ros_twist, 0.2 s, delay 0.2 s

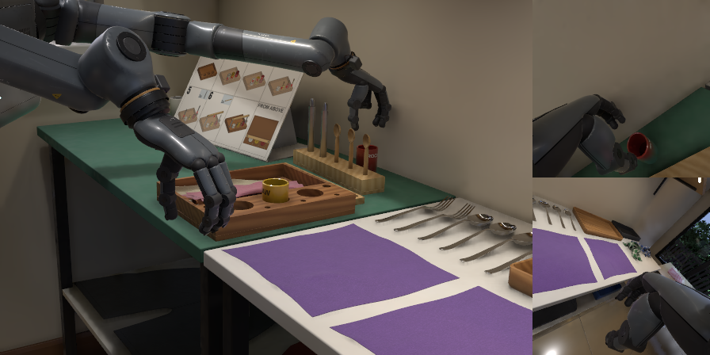R 507 -369 946, 0 -1 -100, 91 -41 1, 55, tips 16 11 124, 27 82 125, 6 83 125, -16 83 121. L 791 353 921, 2 2 -100, -80 -60 -3, 55, tips 17 -11 124, 27 -82 125, 6 -82 125, -13 -40 67. Base. Camera 646 -1252 1264, -5 96 -29, 100 6 2

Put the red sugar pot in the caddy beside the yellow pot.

right_twist: {linear: {x: 0.000, y: 0.000, z: 0.000}, angular: {x: 0.00, y: 0.00, z: 0.00}}
right_gripper: {position: 0.056}
right_thumb: {thumb_x: 0.000, thumb_y: 0.000, thumb_z: 0.000}
right_index: {index_x: 0.000, index_y: 0.000, index_z: 0.000}
right_middle: {middle_x: 0.000, middle_y: 0.000, middle_z: 0.000}
right_ring: {ring_x: 0.000, ring_y: 0.000, ring_z: 0.000}
left_twist: {linear: {x: 0.005, y: -0.002, z: -0.062}, angular: {x: 0.00, y: 0.00, z: 0.00}}
left_gripper: {position: 0.055}
left_thumb: {thumb_x: 0.000, thumb_y: 0.000, thumb_z: 0.000}
left_index: {index_x: 0.000, index_y: 0.000, index_z: 0.000}
left_middle: {middle_x: 0.000, middle_y: 0.000, middle_z: 0.000}
left_ring: {ring_x: 0.000, ring_y: 0.000, ring_z: 0.000}
cmd_vel: {linear: {x: 0.000, y: 0.000}, angular: {z: 0.00}}
